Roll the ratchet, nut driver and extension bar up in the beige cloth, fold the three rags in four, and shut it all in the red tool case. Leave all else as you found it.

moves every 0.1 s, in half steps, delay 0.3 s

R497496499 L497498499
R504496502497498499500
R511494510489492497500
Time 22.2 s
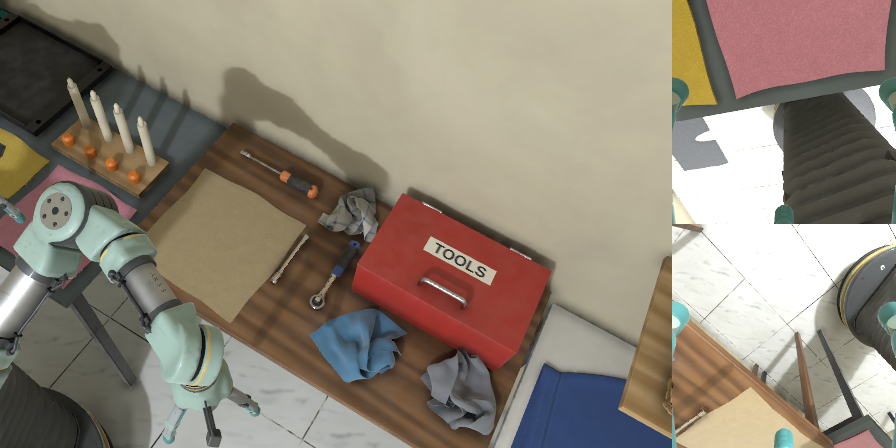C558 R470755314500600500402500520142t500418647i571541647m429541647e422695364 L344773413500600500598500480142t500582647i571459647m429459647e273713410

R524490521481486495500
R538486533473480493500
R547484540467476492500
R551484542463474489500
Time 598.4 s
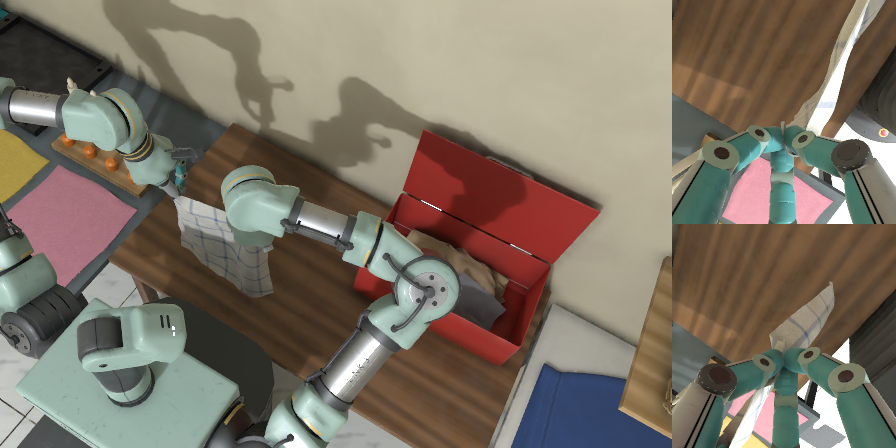C558 R487737385500595531450527418000t500492648i508503648m497504647e551693341 L448737409527595516546502411000t500507648i505497647m495496648e363684401

R618642691502502492500 L611642692508498502500
R604618668504502491500 L601618670510498501500
R585586636505502492500 L582586638509500499500
R567560605 L563560607
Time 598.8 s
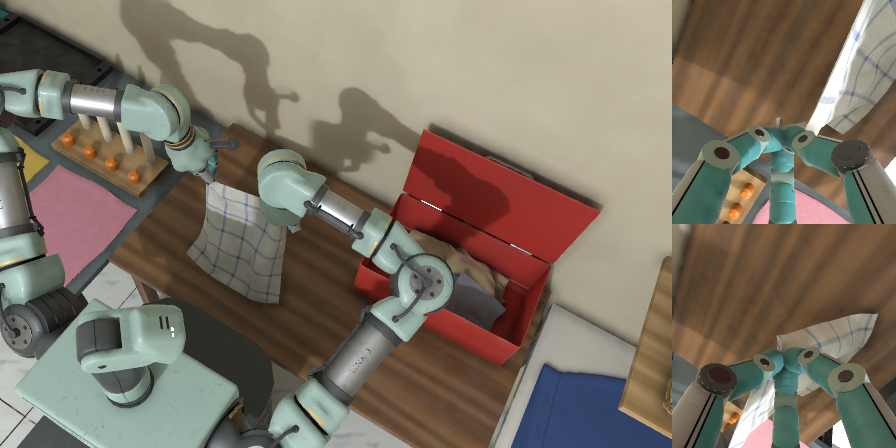C558 R505761415504596529450527418000t500492648i508503648m498504647e554721354 L464761439523596518547505412000t500507648i505497647m495496648e384697419

R545536564 L541532566
Rm517484485 L520512530
hold
R502494496
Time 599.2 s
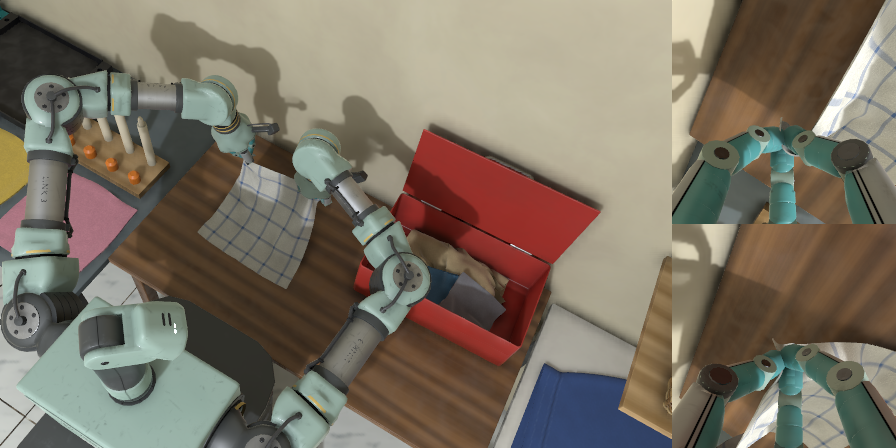C558 R519776439508595530451529418000t500494648i509499648m502506646e548736362 L478777463522595521547508412000t500507648i505497647m495496648e400709427

L501496497
hold
hold
hold
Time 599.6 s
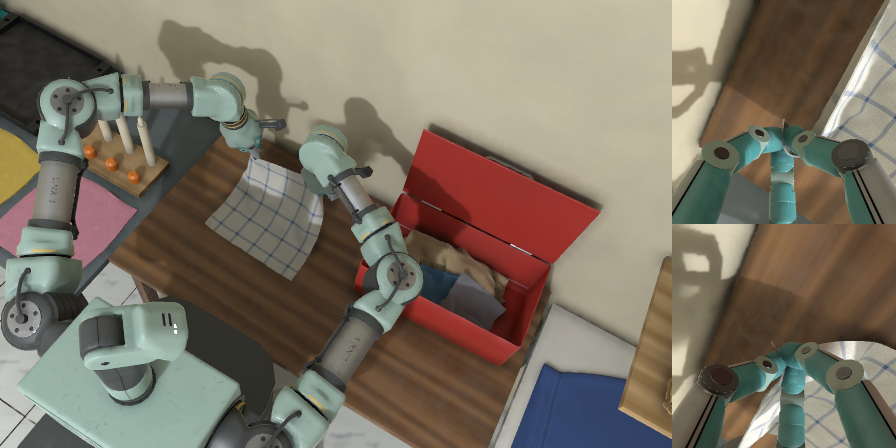C558 R521777441508595531451531419000t500495647i510499648m504506645e548737362 L479777465523595522547509412000t500507648i505497647m495496648e401710427

hold
hold
R500496496 L500496496
R497498490 L498498492
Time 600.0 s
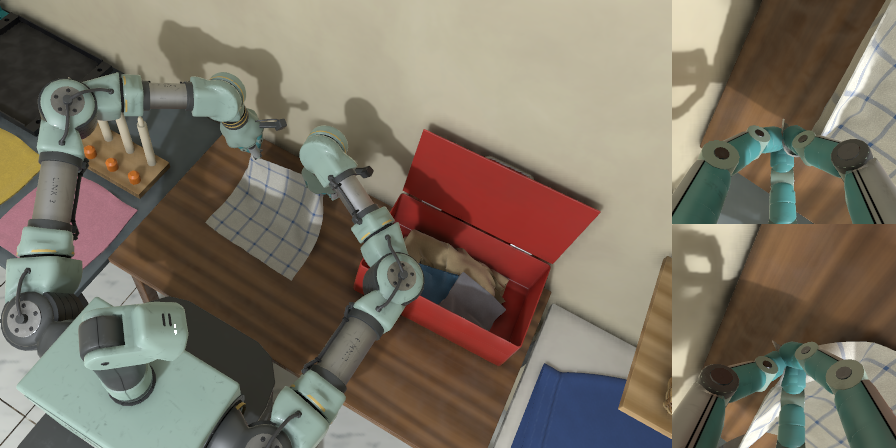C558 R521778441508595531451531419000t500495647i510498648m504506645e548737362 L480778465523595522547509412000t500507648i505497647m495496648e401710427

R494498482500502500500 L496500486
R489502469500504500500 L495502475
R484504458500506500500 L491504466
R479508445500506500500 L487506454
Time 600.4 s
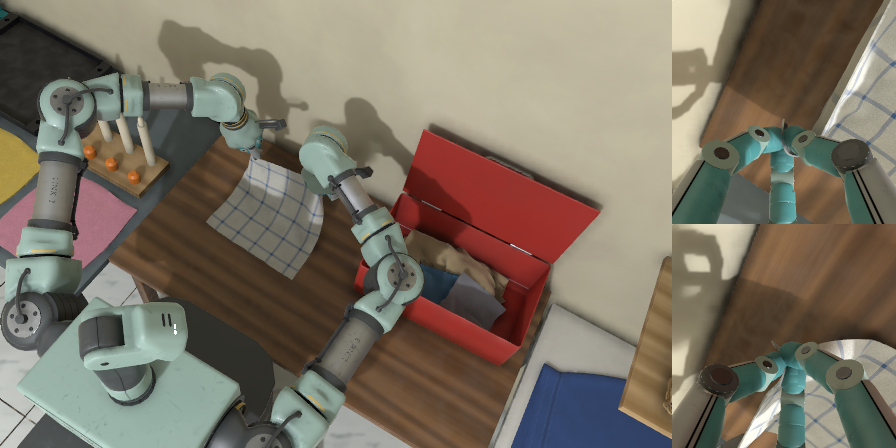C558 R521778440508595531451531419000t500495647i510498648m504506645e549737361 L479778465523595522547509412000t500507648i505497647m495496648e400710427

R476508435500506500500 L481510448
R471512431 L478512443
R469516432 L474516444
R467520436498502501500 L472520445
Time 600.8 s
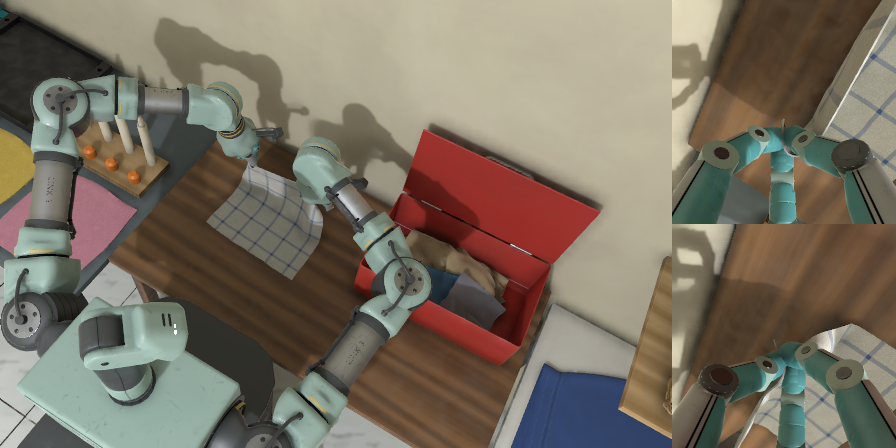C558 R517779432510595531448531421000t500495647i510498648m504506645e553736358 L477779458523595522547509412000t500507648i505497647m495496648e397708426

R467524440500502500500e511512491 L470524446
R466530443e511518491 L471530447
R469538444502500499500e511524491 L470536450
R471542447e509526495 L472542454
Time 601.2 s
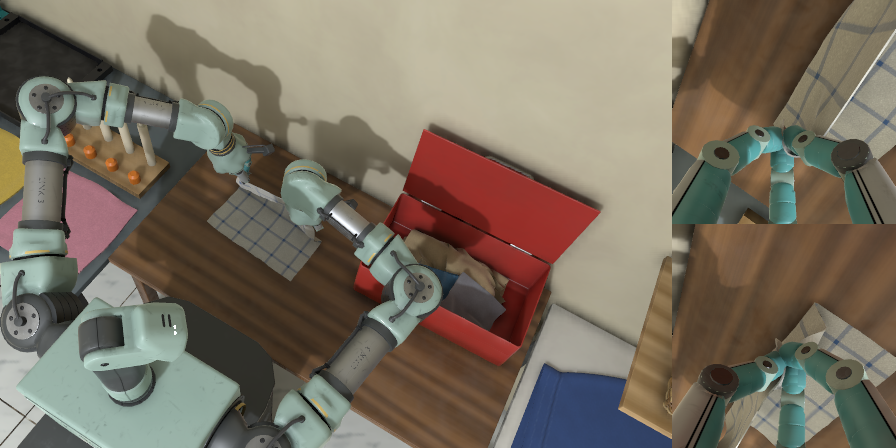C558 R512783421510595531447531421000t500495647i510498648m504506645e557735355 L473783449523595522547509412000t500507648i505497647m495496648e392708426

R472544449502500499500 L475544457498500501500
R472546454503500498500 L476546459497500502500
R475554454503500498500 L477554460
R477552460503500498500 L480552466497500502500
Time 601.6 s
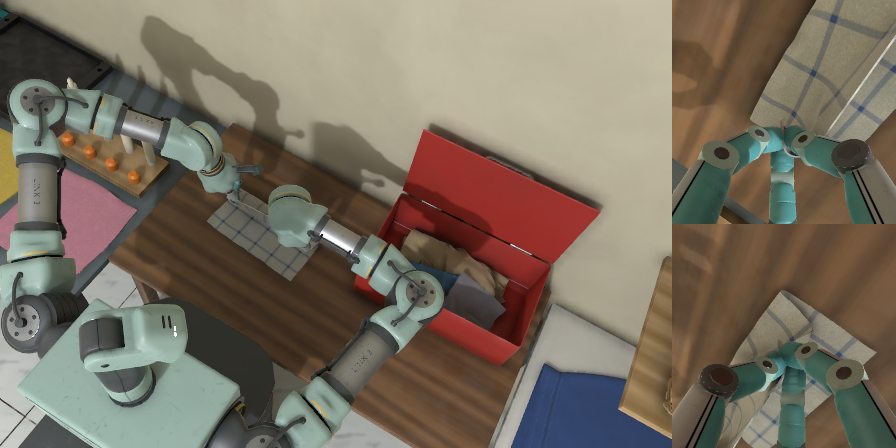C558 R507790412511594532447533422000t500495647i510498648m504506645e558739354 L468790441523595522547509412000t500507648i505497647m495496648e388709426

R481544467503500498500 L483544471497500502500
R485534474503500498500 L487532478
R491522480503500498500 L491522485
R496510489 L497510490
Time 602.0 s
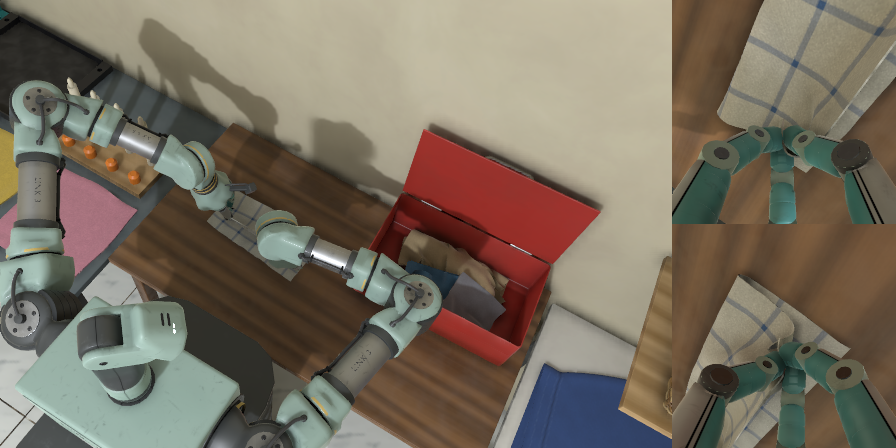C558 R503799406512593534447535423000t500495647i510498648m504506645e558744354 L464799435522596520547508412000t500507648i505497647m495496648e388713427

hold
hold
hold
R501498497 L499498498498500501500
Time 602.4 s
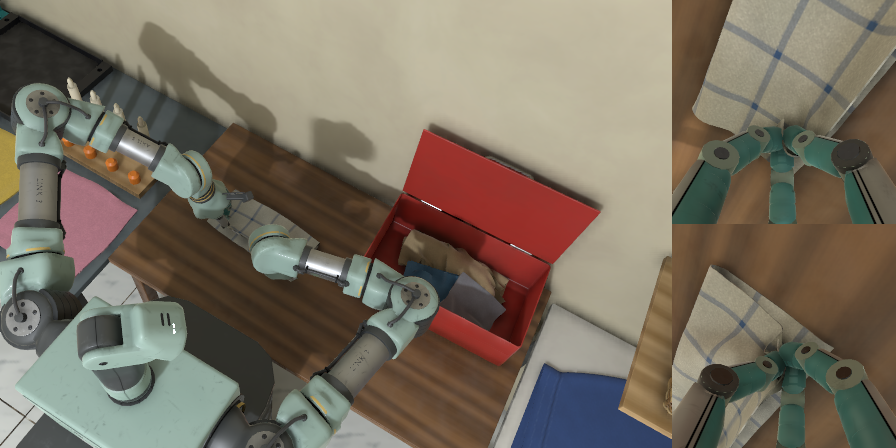C558 R502802403513593535448537423000t500495647i510498648m504506645e558746354 L463802433521596519547507412000t500507648i505497647m495496648e387715428

R501500497 L499500498499502503500
R500502496 L500502496497502506500
R500504496 L500502496495504508500
R500506496 L500504496493504509500
R501506497 L501502497493504509500
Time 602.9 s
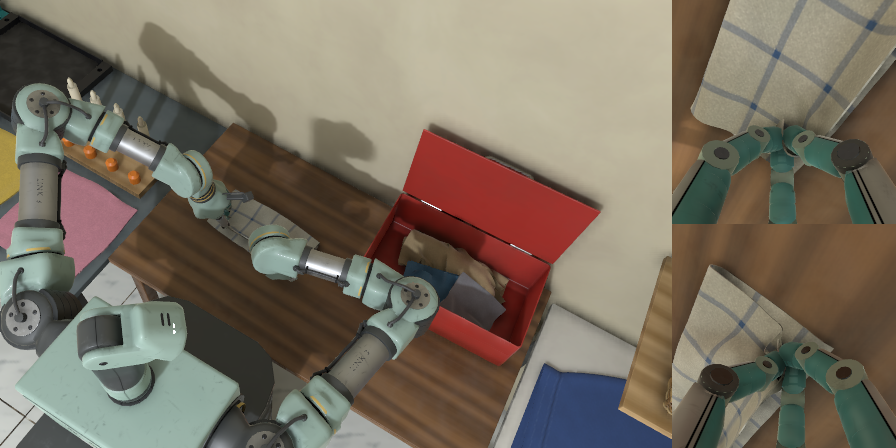C558 R502803403513593535448537423000t500495647i510498648m504506645e558746354 L463803433520596519546507412000t500507648i505497647m495496648e388715428

R501504497 L501504497495502508500
R501502497 L501502497497502506500
hold
hold
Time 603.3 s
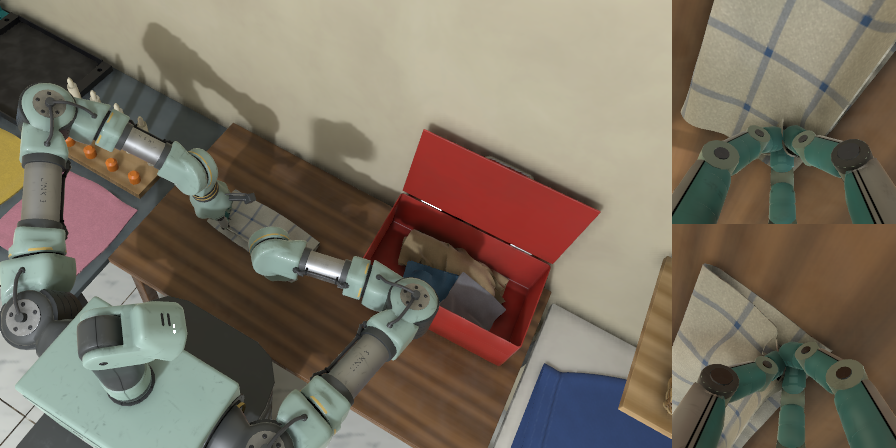C558 R501804403513593535448537423000t500495647i510498648m504506645e558747354 L463804433516598514544506411000t500508648i505497647m495496648e391715428

hold
Ri472491482m515485486 L499496498498500501500t500481488i479512484m523515482
R500496496t500510493i480496488m507489492 L499496498498502504500t500489492i487508489m515510488
Rt500495498i495504495m492498499 L499496498498502504500t500503497i502499497m499501496
Rt500484500i507511498m480504502 L499498498498502504500t500513499i512493500m487494499
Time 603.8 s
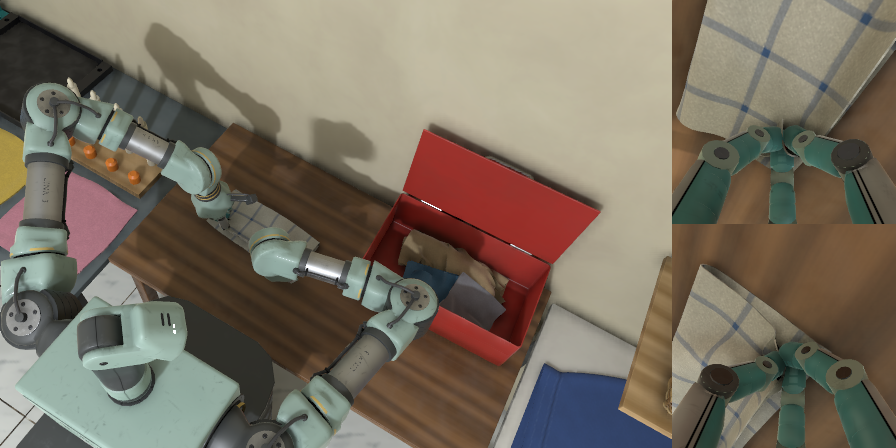C558 R502804403513593535448537423000t500495647i510498648m504506645e558748354 L463804433514598513544506410000t500508648i505497647m495496648e392715428

R501496497t500484500i509513499m477506503 L498498497496502505500t500513500i514492501m485493499
Rt500487501i509510500m481506503 L498498497496502505500t500511500i513493501
R500496496t500496500i505504501m492502501 L499496498496502505500t500504500i506497500m494497500
R500496496t500501500i501501500 L499496498496502505500i501499500
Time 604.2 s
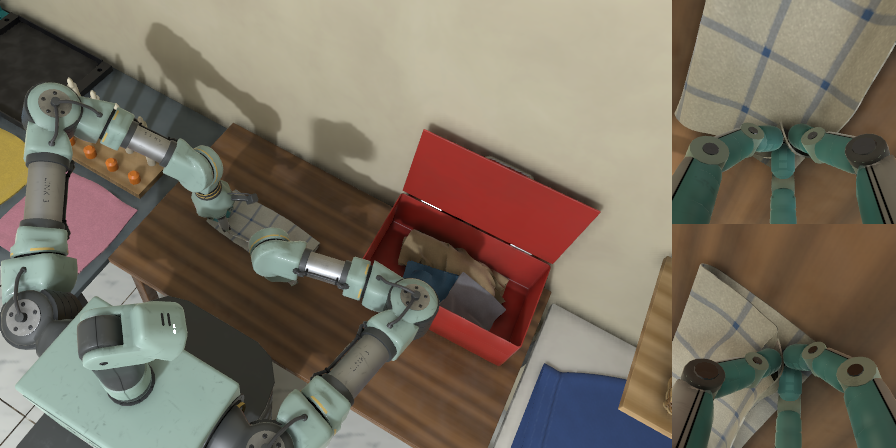C558 R502804403513593535448537423016t500482646i514507646m489509646e558747354 L462804433512599511542505410017t500518646i514492646m487492646e392714428

Rt500501500m501499500
Rt500504499i495497498m506496498 L501496497497502502500t500498499i497501499m503502499
Rt500507497i491495496m510494495 L501498497497502502500t500494498i493504497m507504497
Rm509495496 Lt500493497i492505496m509505496
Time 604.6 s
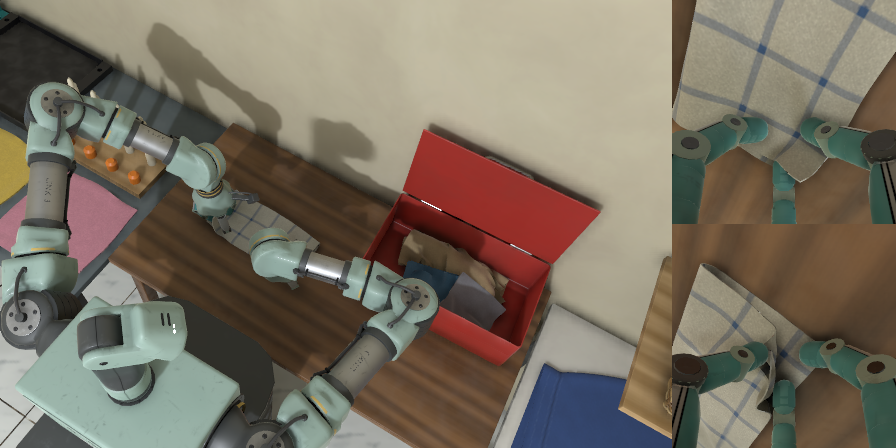C558 R502804403513593535448537423027t500479646i519511646m481511647e558747354 L462804433509599509541504409029t500523646i519489646m481489646e394714428

Rt500503499i497498499m504498499 L499498498t500502501i502499501m498499501
Rt500499501i501501501m499501501 Li505497503
Ri503502502m497502502
Rt500498501m497502502
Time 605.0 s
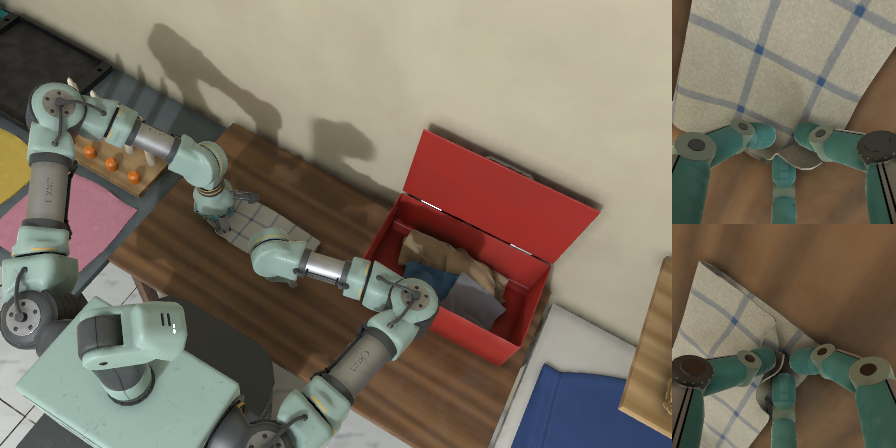C558 R502804403513593535448537423010t500485644i511506643m490506643e558747354 L462804433508599507540503409016t500517644i513492644m487493644e394714428

Ri502501502m497501502
Ri502501501m498501501
Rt500499501i502501501m498501501
R500496496 L498498497
R499496494 L495498496
R498496489 L488498495
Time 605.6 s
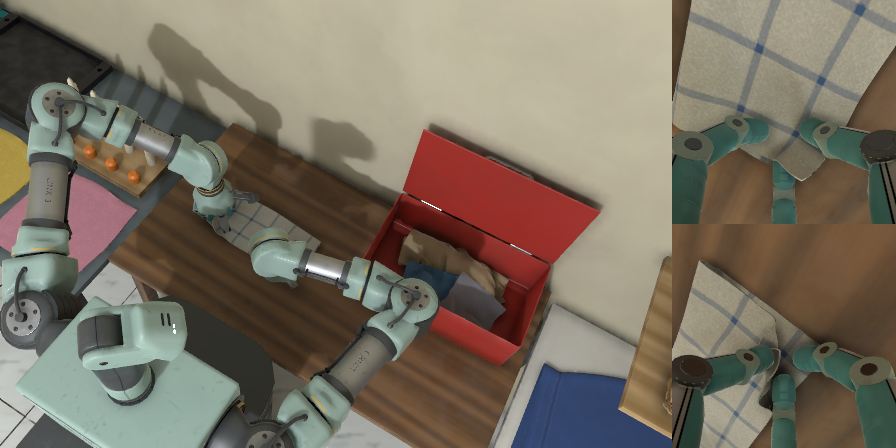C558 R502804403513593535448537423019t500482646i515509646m486508646e558747354 L462804433508599507540503409027t500522646i519489647m482490646e394714428

R496496486 L480496493
R494496482 L473496493
R492494479 L467496492
R492492479t500498501i502501501m498501501 L465496493
R493492481i503501501m497502501 L464496491
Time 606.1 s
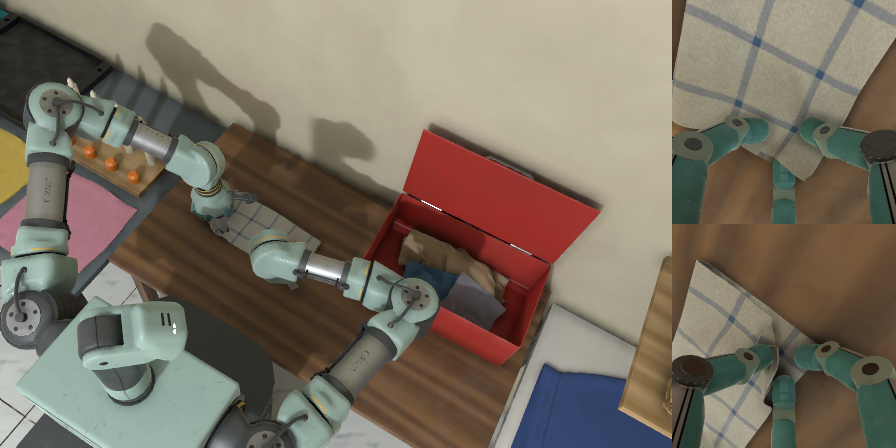C558 R501804401513593535448537423020t500482646i516509646m485508646e558746354 L460804432508599507540503409027t500522646i519489647m482490646e391714428

R494490482t500498500m497502500 L464496491
R495490484i501501500 L464494491
R495484487498500501500 L467492492
R494480490497500502500 L470486492e466506494
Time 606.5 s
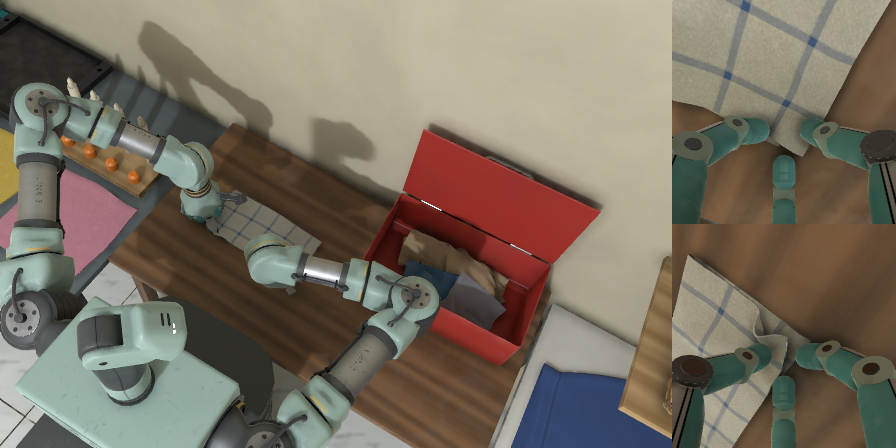C558 R500803398513593535448537423023t500480647i517510647m483510647e558744354 L454804431508599507540503409027t500522646i519489647m482490646e385714427

R492474495493500504500 L473480493e466508494
R494470501489500504500 L475474494e468508493
R493468504487500505500 L478472494e474500492
R493470504487500505500 L484472496e477498493
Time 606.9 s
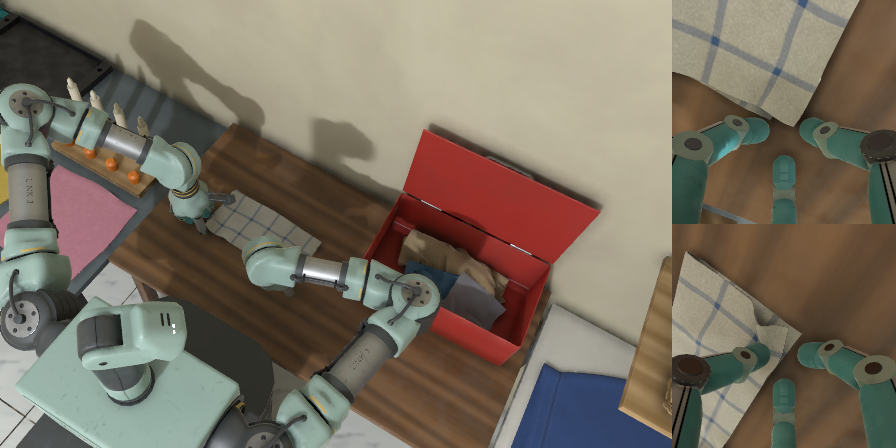C558 R499800396513593534448535423025t500479646i518510647m482510646e558741354 L448803430508599507540503409027t500522646i519489647m482490646e378715426

R495474503491500505500 L488476495
R497480502493500504500 L491484496
L495490496
hold
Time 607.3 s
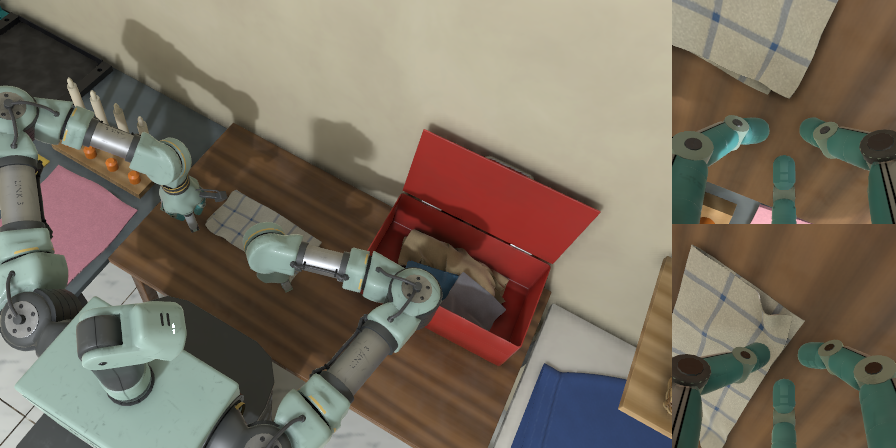C558 R498796397510596527447528420025t500479646i518510647m482510646e557737355 L444798430508599507540503409027t500522646i519489647m482490646e373715424

R501496497
hold
hold
R499498503t500498500i502501500m498501500 L497494499
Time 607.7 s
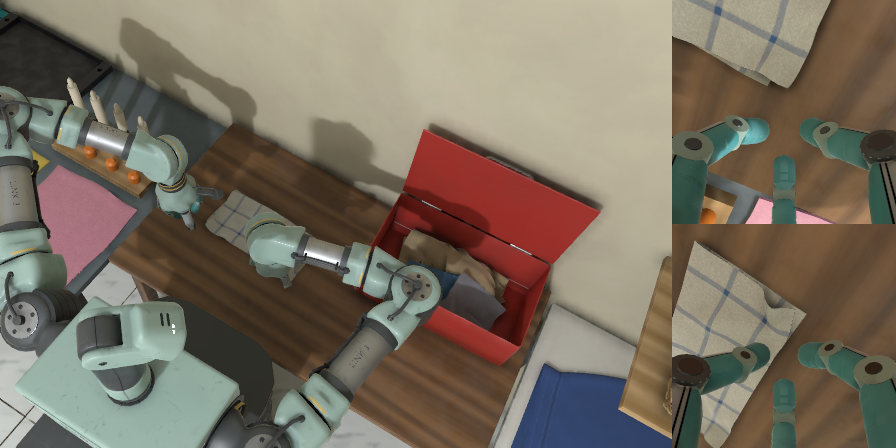C558 R497794397508596525446526420025t500479646i518511647m482510646e557736355 L444797430508599507540503409027t500522646i519489647m482490646e373714424

R497496511497500499500t500490500i509505500m491505500 L491488501502502499500
R495496524494500501500t500483500i515508500m485508500 L483480503502506499500
R494494536490500503500 L477472504501508497500
R490494550487500505500 L471466506501510497500
R488494558486500504500i503502500m497502500 L466460509501512497500
R487496561486500504500 L463458508501514497500
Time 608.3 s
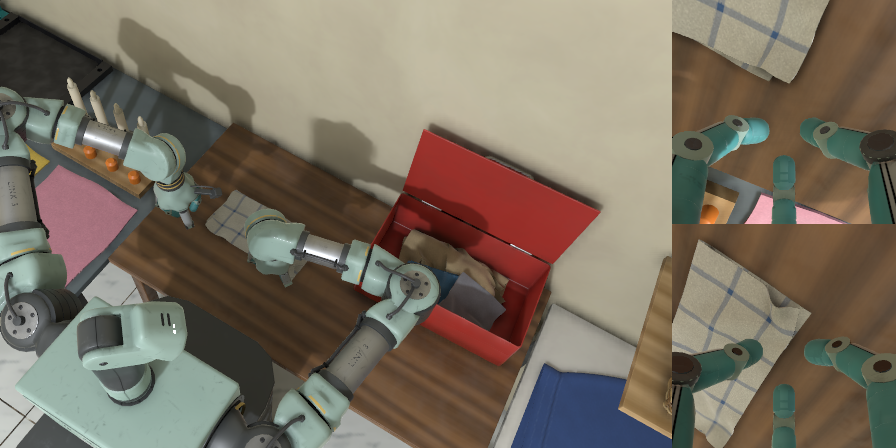C558 R497794400508597523446524419049t500467647i528516647m472516647e555736357 L442795430509599507538503408027t500522646i519489647m482490646e369714422

R487500561486500504500 L463456508502514496500
R487506561487500505500 L466456506502514496500
R487510561487500505500 L468456505503516498500
R487516561490500506500 L469456507502518499500
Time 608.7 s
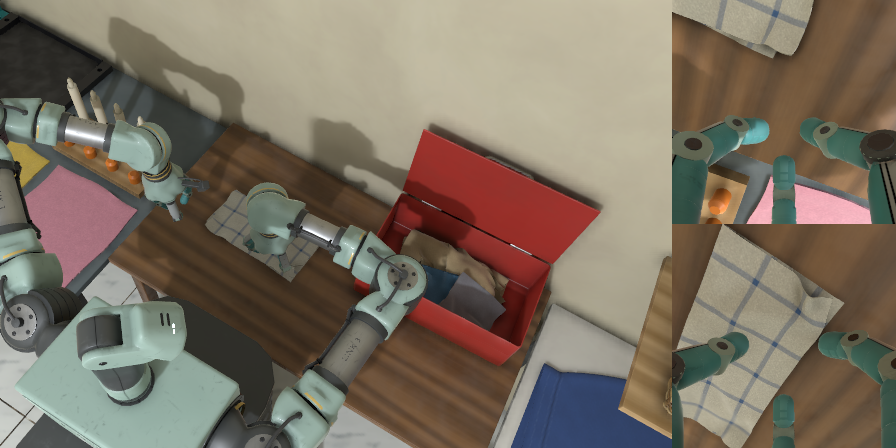C558 R495793410506599514446515417060t500462646i533519647m467519646e548737362 L436789432511599507532503405027t500522646i519489647m482490646e360714418

R488516558490500506500 L469458507502518499500
R488516554491498505500 L471460506502516499500
R489514544492498502500 L474464504502514499500
R492512533494498501500 L480472502502510499500
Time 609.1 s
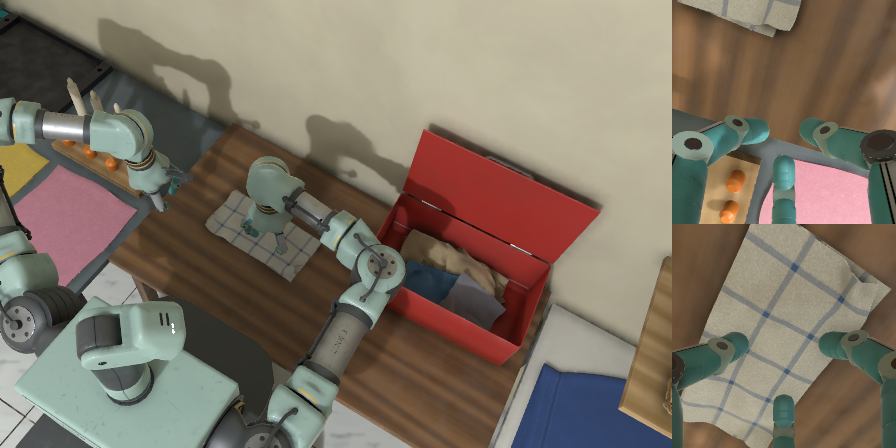C558 R492796421503600506445506416060t500462646i533519647m467519646e539740368 L430782433514599507522504403027t500522646i519489647m482490646e353714414

R494506522497500502500 L488480500502508499500
L495488499
hold
hold
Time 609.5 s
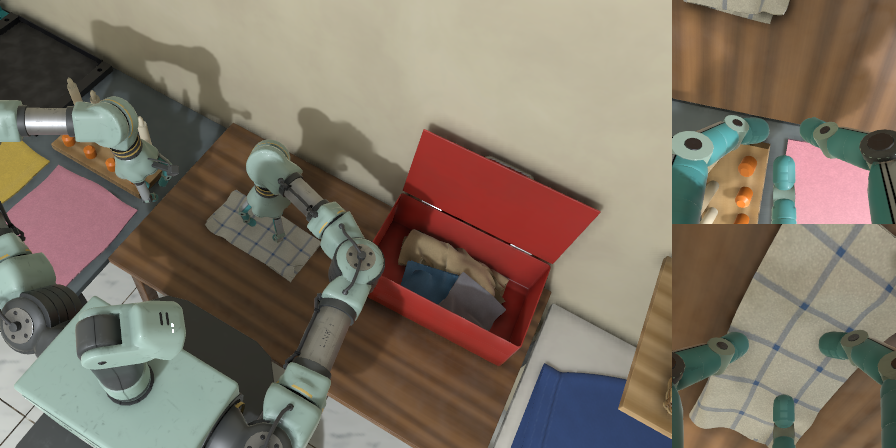C558 R490799429501600500446501416060t500462646i533519647m467519646e531742372 L426776435516599507515504401027t500522646i519489647m482490646e349715412

R501498497
hold
Rt500489500
Rt500485501
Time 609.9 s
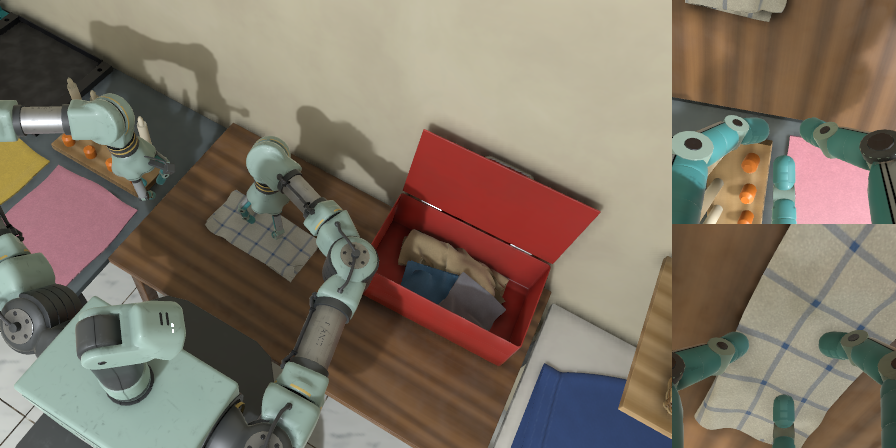C558 R490799430500600500446500416060t500462646i533519647m467519646e530743372 L425776435516598507513505401027t500522646i519489647m482490646e348715411

Rt500485500
Rt500485499
Rt500485498
Rt500485498
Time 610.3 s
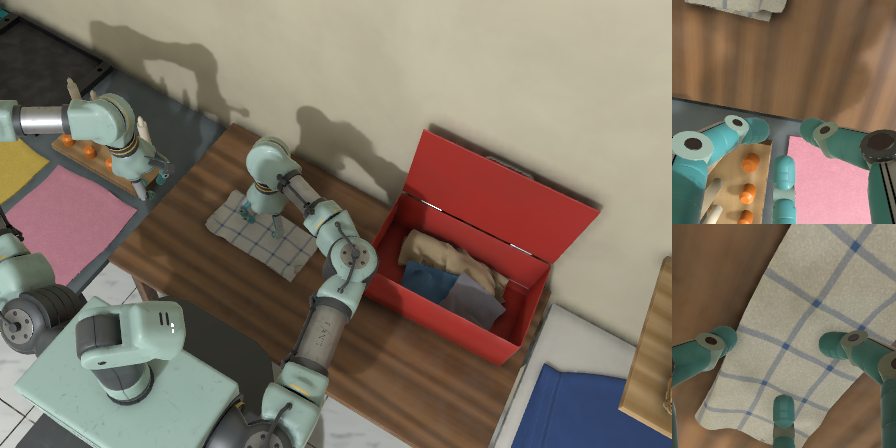C558 R490799430500600500446500416069t500448647i533519647m467519646e530743372 L425776435516598507513505401027t500522646i519489647m482490646e348715411

Rt500487497
Rt500490498
Rt500493499
Rt500495500
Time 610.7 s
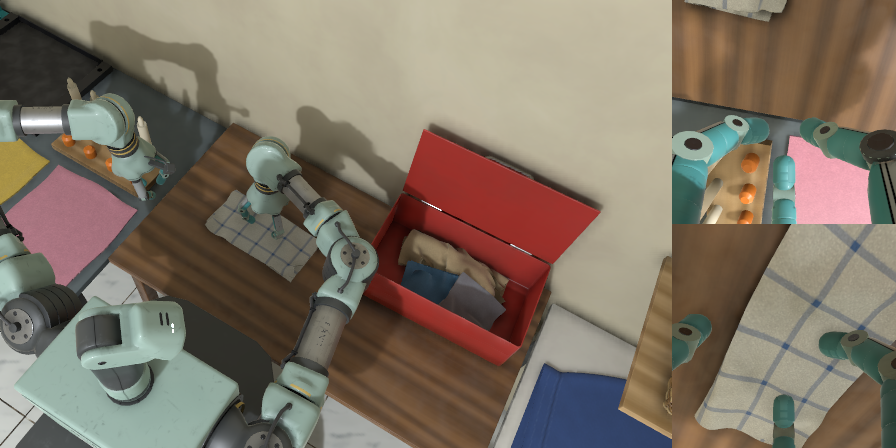C558 R490799430500600500446500416081t500430645i533519647m467519646e530743372 L425776435516598507513505401027t500522646i519489647m482490646e348715411

Rt500495500
Rt500495499
Rt500495499
Rt500495499
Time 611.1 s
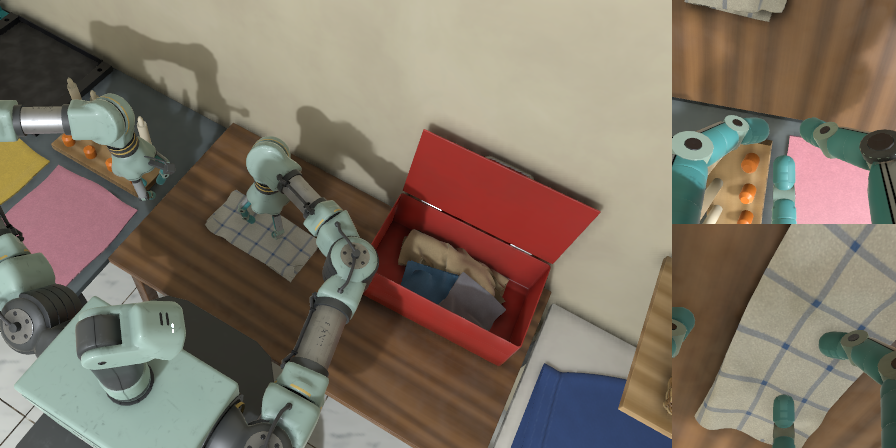C558 R490799430500600500446500416086t500422644i533519647m467519646e530743372 L425776435516599507513505401027t500522646i519489647m482490646e348715411

R501498497t500496499
R501506497t500496499
R501514497t500496499
R499522498t500496499
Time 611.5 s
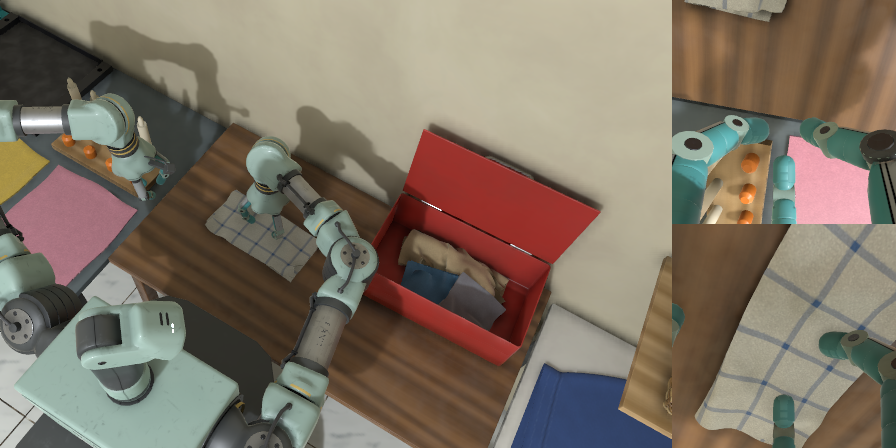C558 R490799430500600500446500416091t500416642i533519647m467519646e530743372 L425776435516599507513505401027t500522646i519489647m482490646e348715411

R499524498t500496499
R501524497t500496499
R501522497t500496499
R502514496t500496498
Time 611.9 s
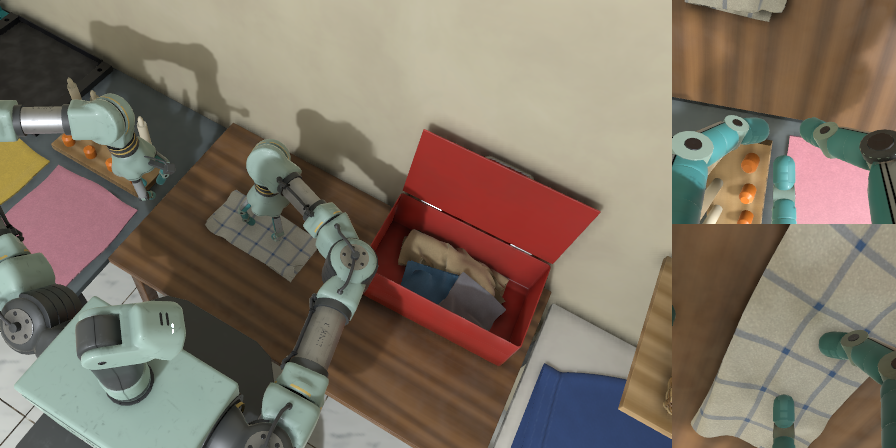C558 R490803430500600500446500416094t500410641i533519647m467519646e530745372 L425776435516598507513505401027t500522646i519489647m482490646e348715411

R501506497t500495498
Rt500495498
Rt500496498
Rt500495497
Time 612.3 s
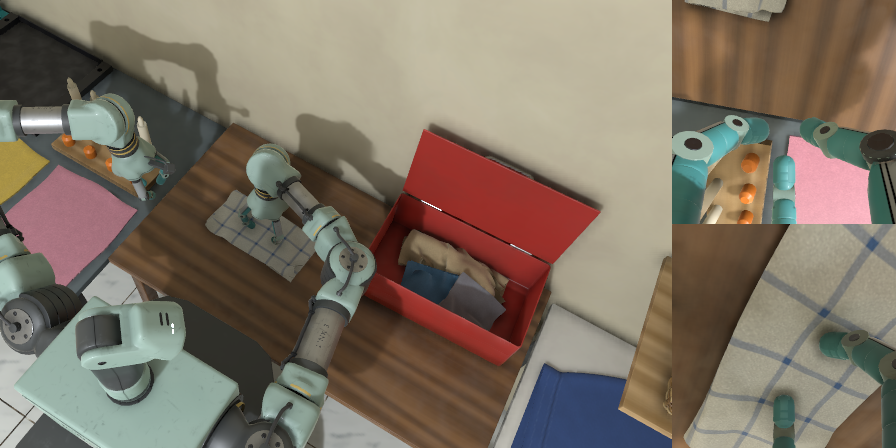C558 R490805430500600500446500416098t500405639i533519646m467519646e530747372 L425776435516598507513505401027t500522646i519489647m482490646e348715411

Rt500495497i494497501m506497501
Ri496498502m504498502
Rt500496498i496498502m504498502
Rt500496497i494497500m506497500
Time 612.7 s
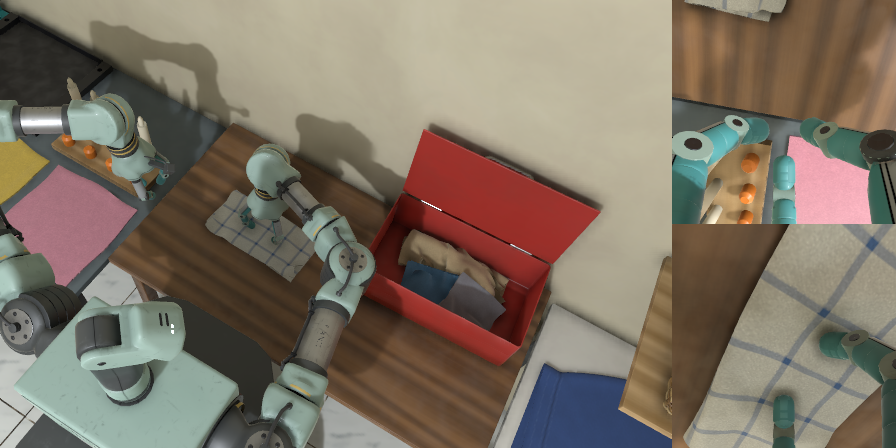C558 R490805430500600500446500416101t500398636i532519646m468519646e530747372 L425776435516598507513505401027t500522646i519489647m482490646e349715411

Rt500495496i493496500m507496500
Rt500496496i493496499m507496499
Rt500497497i493496499m507496499
Rt500498498i493496499m507496499
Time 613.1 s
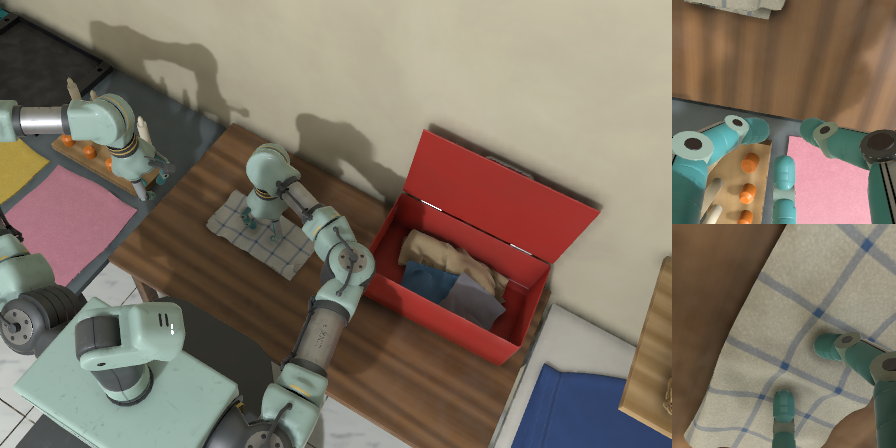C558 R490805430500600500446500416097t500393632i527516648m473516648e530747372 L425776435516598507513505401027t500522646i519489647m482490646e349715411

Rt500500501
hold
Rt500499500
Rt500500499
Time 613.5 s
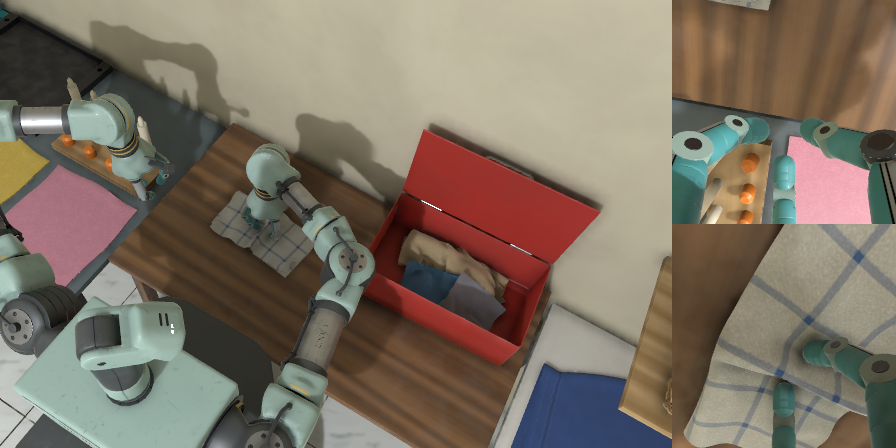C558 R490805430500600500446500416088t500390629i520511646m480511646e530747372 L425776435516598507513505401027t500522646i519489647m482490646e349715411

Rt500500499
Rt500502501
Rt500502502i496497501m504498501
Rt500503503i491495496m510495496
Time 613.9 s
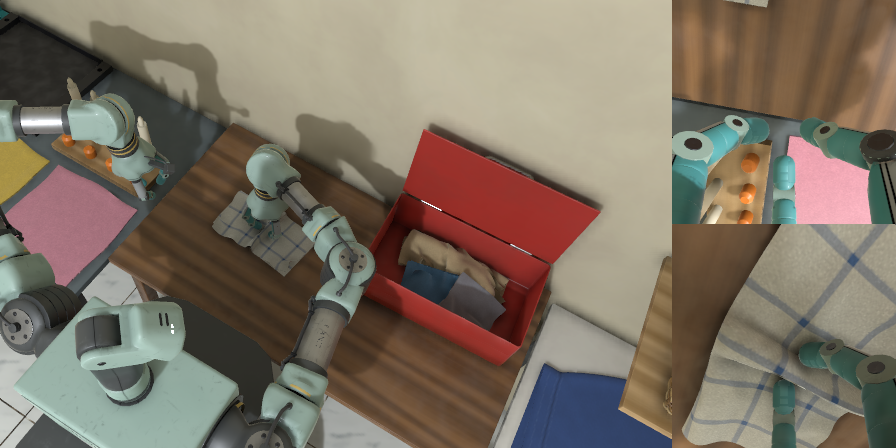C558 R490805430500600500446500416086t500391630i519511646m481511646e530747372 L425776435516598507513505401027t500522646i519489647m482490646e349715411

Rt500501501i490495495m510495495
Rt500498499i490495495m509495495
Ri491495495m509495495
Rt500497498i492495496m508495496
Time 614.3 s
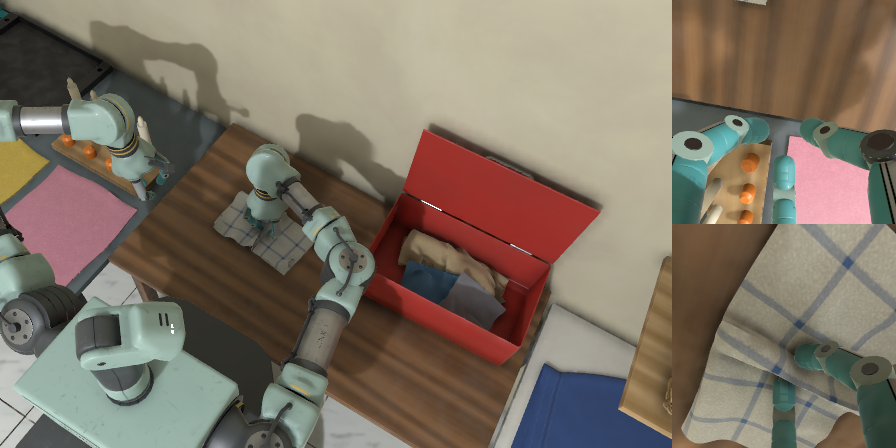C558 R490806430500600500446500416073t500393632i512507644m489507644e530748372 L425776435516598507513505401027t500522646i519489647m482490646e349715411

Rt500500499i492496495m508496495
Rt500501500i491497495m509497495
Rt500502501m509497495
Rt500502502
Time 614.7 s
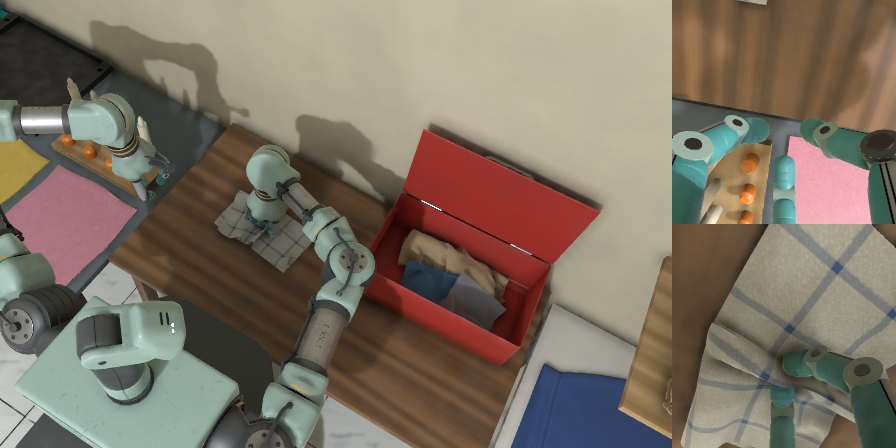C558 R490806430500600500446500416069t500390630i509502641m492502641e530748372 L425776435516598507513505401027t500522646i519489647m482490646e348715411

Rt500502502
Ri491498495
Rt500499499
Rt500499499
R501496497
R501490497
R501482497t500500501
R502468496
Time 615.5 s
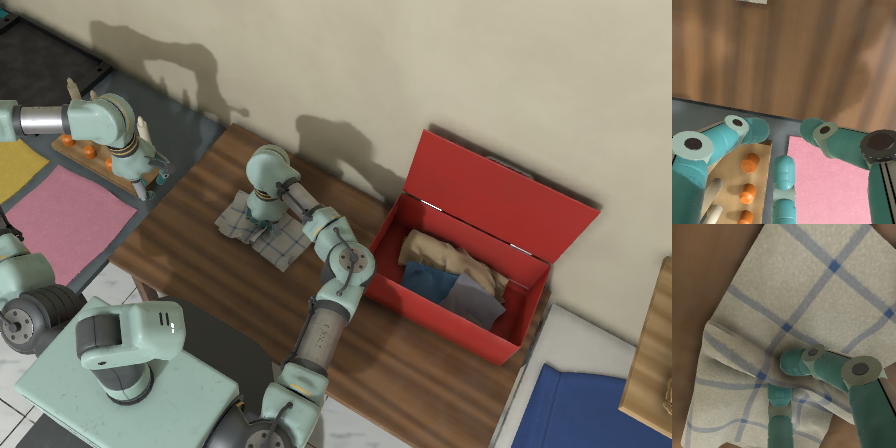C558 R490806430500600500446500416067t500392631i509501641m492501641e530748372 L425776435516598507513505401027t500522646i519489647m482490646e348715411

R502454496502500499500t500499500
R502440496m509498495
R501432497503498498500
R502428496
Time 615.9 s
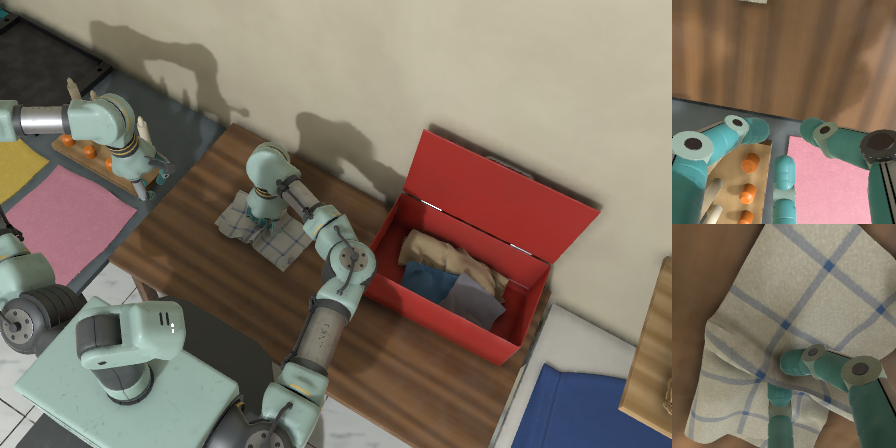C558 R490802430500600500446500416067t500392631i509501641m492501641e530745372 L425776435516599507513505401027t500522646i519489647m482490646e348715411

R502428496503498498500
R504428495503500498500
R507426496505500497500
R511426496505498497500
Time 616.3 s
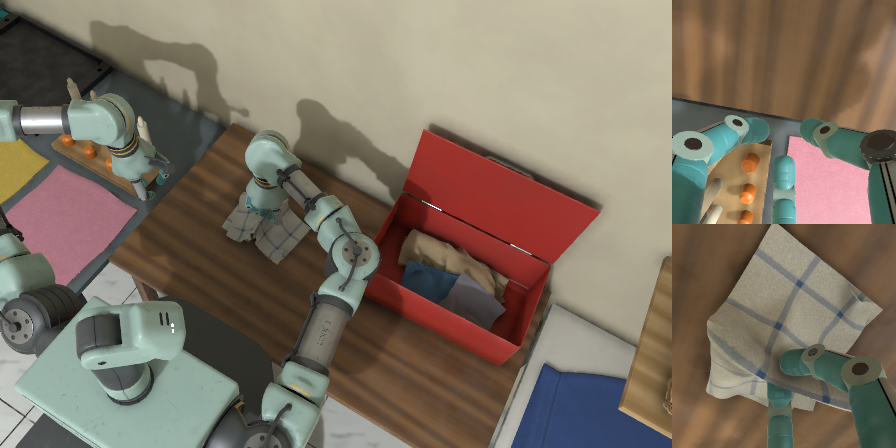C558 R490790430501600502447502415067t500391631i509501641m492501641e531737371 L425776435516598507513505401027t500522646i519489647m482490646e348715411

R513426495505498497500
R513428495505498497500
R513430495505498497500
R513434495505498497500
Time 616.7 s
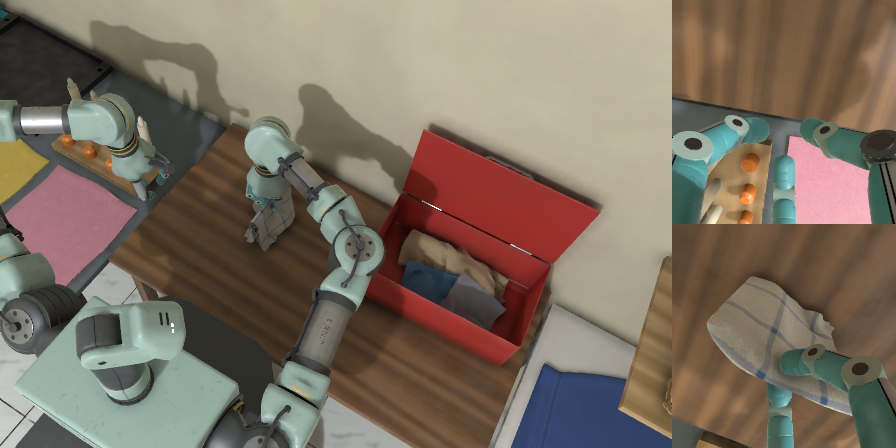C558 R492778430503600505447506415068t500391631i509501641m492501641e532728370 L425776435516598507513505401027t500522646i519489647m482490646e348715411

R513442495
R510456494503500498500
R507468496
hold
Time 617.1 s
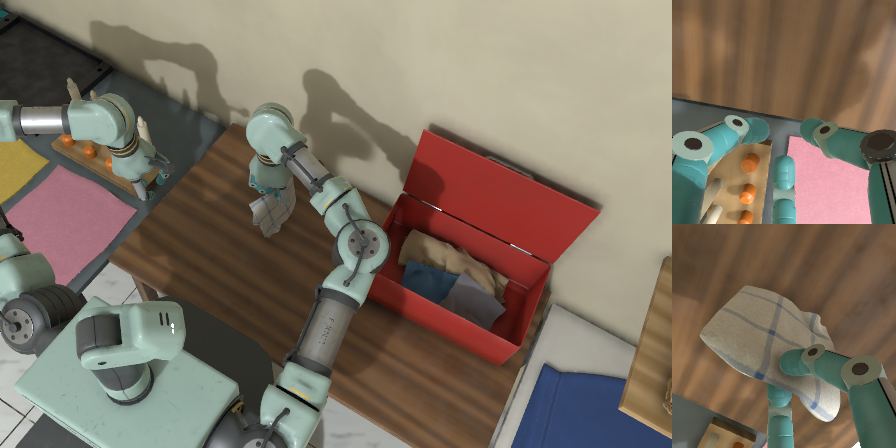C558 R494767430505600508448509415068t500391631i509501641m492501641e532720368 L425776435516598507513505401027t500522646i519489647m482490646e348715411

hold
hold
hold
hold
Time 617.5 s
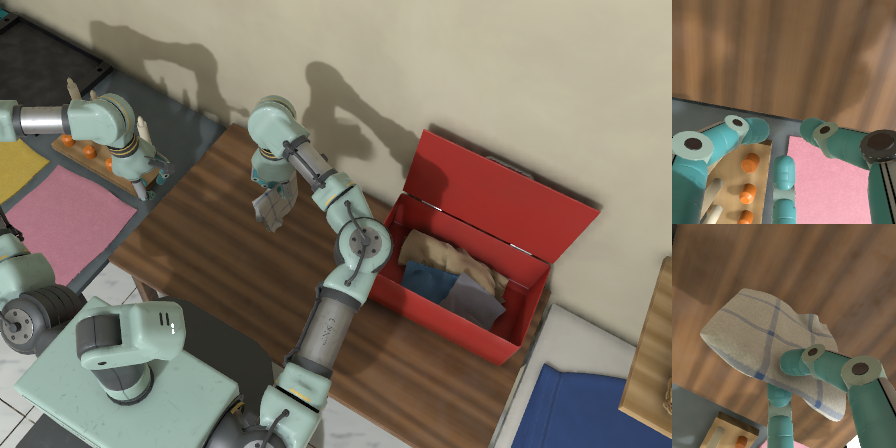C558 R495763429505599509448510415068t500391631i509501641m492501641e532718368 L425776435516598507513505401027t500522646i519489647m482490646e348715411

hold
hold
hold
hold
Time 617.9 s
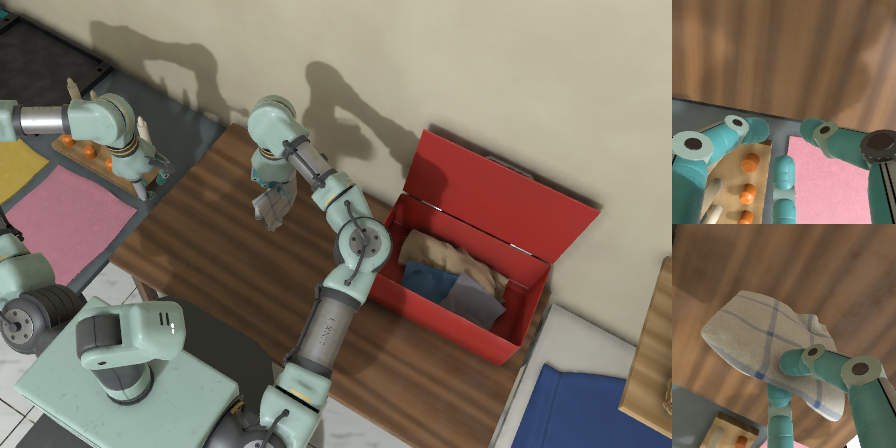C558 R495763429505599509448510415068t500391631i509501641m492501641e532718368 L425776435516599507513505401027t500522646i519489647m482490646e348715411

hold
hold
hold
hold
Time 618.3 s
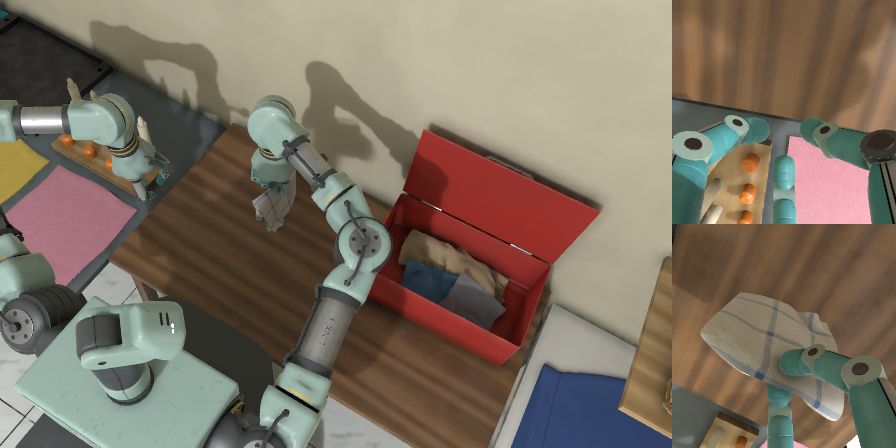C558 R495763429505599509448510415068t500391631i509501641m492501641e532718368 L425776435516598507513505401027t500522646i519489647m482490646e348715411

R508490493
R515482491502500499500
R531468486502498499500
R545458482503498498500
R559444479503498498500
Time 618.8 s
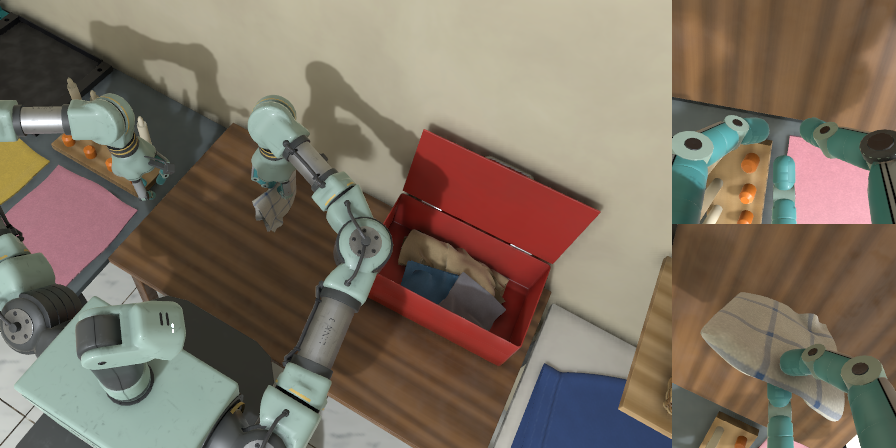C558 R496762429505599509448510415068t500391631i509501641m492501641e533717367 L425776435516598507513505401027t500522646i519489647m482490646e348715411

R568436474503498498500
R573432473503496498500
R574432472503496498500
R576436471
